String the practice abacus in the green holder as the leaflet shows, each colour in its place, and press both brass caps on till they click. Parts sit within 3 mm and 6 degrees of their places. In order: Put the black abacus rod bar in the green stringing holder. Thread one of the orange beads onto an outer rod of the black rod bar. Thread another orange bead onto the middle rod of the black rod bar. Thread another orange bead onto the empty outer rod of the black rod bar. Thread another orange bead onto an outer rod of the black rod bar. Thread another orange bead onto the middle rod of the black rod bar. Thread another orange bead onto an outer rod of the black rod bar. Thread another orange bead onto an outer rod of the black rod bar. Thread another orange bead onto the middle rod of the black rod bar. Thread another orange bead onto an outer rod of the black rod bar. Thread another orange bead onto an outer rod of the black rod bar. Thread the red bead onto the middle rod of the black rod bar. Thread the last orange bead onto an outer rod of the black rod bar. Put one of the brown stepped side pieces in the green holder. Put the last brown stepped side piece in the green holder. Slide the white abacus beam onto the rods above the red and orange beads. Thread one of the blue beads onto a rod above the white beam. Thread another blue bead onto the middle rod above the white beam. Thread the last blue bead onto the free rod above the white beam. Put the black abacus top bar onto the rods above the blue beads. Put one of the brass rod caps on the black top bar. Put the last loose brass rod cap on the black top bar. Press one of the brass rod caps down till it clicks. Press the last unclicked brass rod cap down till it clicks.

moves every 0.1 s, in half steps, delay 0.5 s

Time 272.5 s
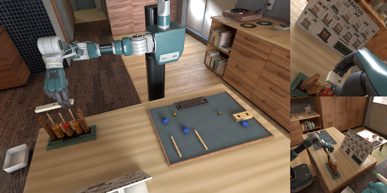C539 R415606375495600500521501402019t514530624i524563625m507564625r490543556l478542551e404594471

R505522503499500504500
R503522503499500504500
R502518501
R502516501t502516496i499493498
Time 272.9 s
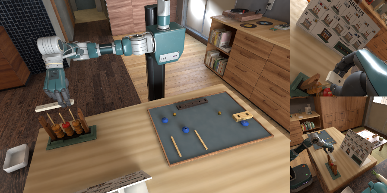C539 R415607375495600500522501402019t515530624i524563625m506564625r490543556l478542551e404594471

R502514501
R501518502
R501522502t501515496m500492497
R501528504t501514496i499494498m500493497
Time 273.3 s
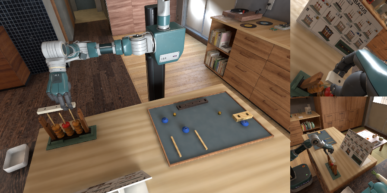C539 R416611375492600499522501402019t515530624i524563625m506564625r490543556l478542551e403594473

R502528501500502500500t501512496
R502532501t501512497i499495499
R502540501
R501542502t501515496i499494499
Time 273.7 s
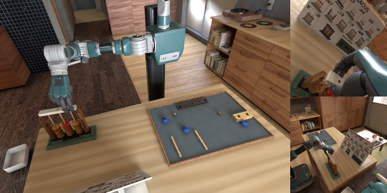C539 R416615375492600499522501402019t515529625i524564625m506564625r490543556l478542551e403594475

R501540502i499493498m499492497
R502528501t501514496i499494498
Rt501513496m499493497
Rt501512497i500495499
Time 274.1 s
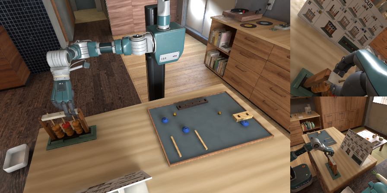C539 R416621375492600499521501402019t515529624i524563625m507564625r490543556l478542551e403594477

hold
Rt502514496i500494498
Rt501507498i499497499m500496499
Rt499500500i499500500m500501500
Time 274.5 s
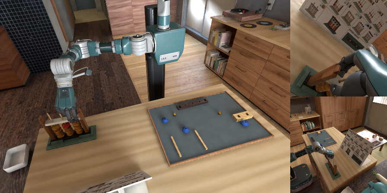C539 R415630375492600499521501402019t515529624i523563626m506564625r490543556l478542551e403593479

Rt500499500i499501500
Rt500498500i500502500m500502500
Rt500498500i500502500m500502500
Rt500497500i500504500m500503500
Rt500492500i500509500m500508500r500499502l500500502
Rt501490500i500511500m500510500r500498506l501498505
Rr500498504l501497505
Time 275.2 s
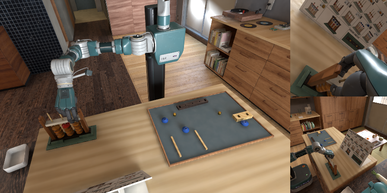C539 R416630375492600499521501402022t514528624i523565626m506565625r490543556l478542551e403593479

Rr501497504l501498505
Rr500499505l500500503
Rl500500503
R501488502
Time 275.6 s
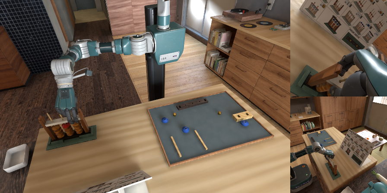C539 R416630375492600499521501402034t514522624i523571626m506571625r490542557l478542552e403593479

R501472502r500500502
R503450503r500500501
R503434503e501506481
R511426503
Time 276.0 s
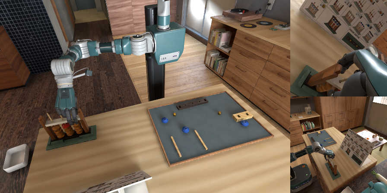C539 R416630375492600499521501402046t515516624i523578626m506577625r490540563l478540558e403593479

R522426504
R550448509500498500500
R582482513501498498500
R604510515
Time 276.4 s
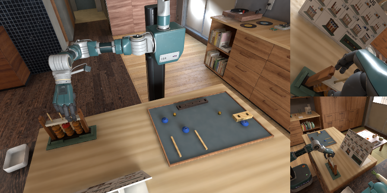C539 R415623375492600499521501402046t515516624i523578626m506577625r490540566l478539559e403593478

R610522515501500498500
R610526515499500496500
R608528516501500496500
R606530516
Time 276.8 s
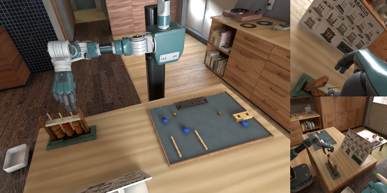C539 R422611376492600499522501402046t515516624i523578626m506577625r490540566l478539559e403594474

R606532516501498498500
R606532516501498496500
R606534516
R606534516499500496500
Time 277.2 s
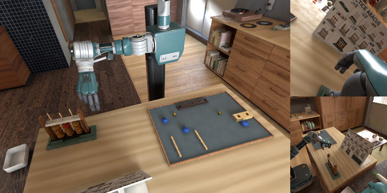C539 R444615379494600499522500402046t515516624i523578626m506577625r490540566l478539559e404593471

R604536517
R604536517501500498500
R604538517501498498500
R604538515501498496500
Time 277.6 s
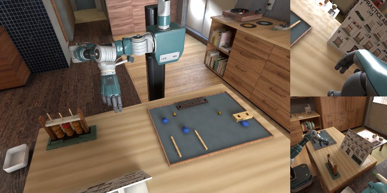C539 R466622382496600500522501402046t515516624i523578626m506577625r490540566l478539559e405593464

R602540518
R598542517
R592544516499500498500e557498428
R574540511e545496446
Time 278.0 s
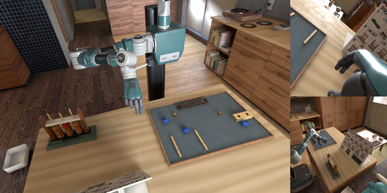C539 R487630385497600500522500402046t515516624i523578626m506577625r490540566l478539559e410595450

R548532508499500498500
R525524508
hold
hold
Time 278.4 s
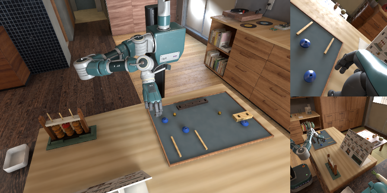C539 R508638388499600500523500403046t515516624i523578626m506577625r490540566l478539559e421600433

R501502502
R502516501
R502530501
R501540504
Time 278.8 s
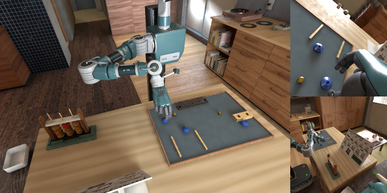C539 R517645389500600500522500403046t515516624i523578626m506577625r490540566l478539559e428600424

R501542504
R501538502
R501530502
R501518502
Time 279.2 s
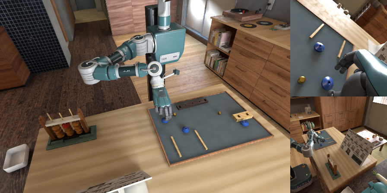C539 R517647389500600500523500403046t515516624i523578626m506577625r490540566l478539559e428601424

hold
hold
hold
Rt500505500i501495500m500495500
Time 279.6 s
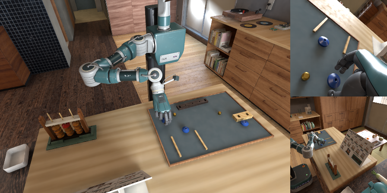C539 R517655389500600500523500403046t515516624i523578626m506577625r490540566l478539559e428604424

hold
Rt500505500i500494500m500495500
Rt500504500i500494500m500495500
Rt500504500m500496500
Rt500504500
Rt500507499i499496499m500496499r500501499
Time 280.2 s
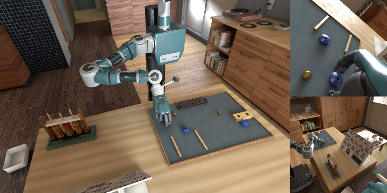C539 R517657389500600500523500403045t515517624i523577626m506576625r490540566l478539559e428605425

Rt501514497i499492498m500493498r500500497l501500497
Rt501512497
Rt501509498r500500497
R501490502t500507499i499495499m500496499r500500497l501501498
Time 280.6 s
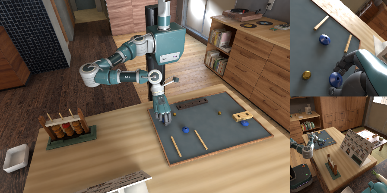C539 R517657389500600500523500403031t515523624i524569626m506569625r490540566l478539559e428605425

R501474502t500505499i500496499m500498499l501501498
R485456500t500504499i500497499r500501497l500500498
R460444497t500503499i500498500m500499500l500500499
R434438493t500502499r500501500
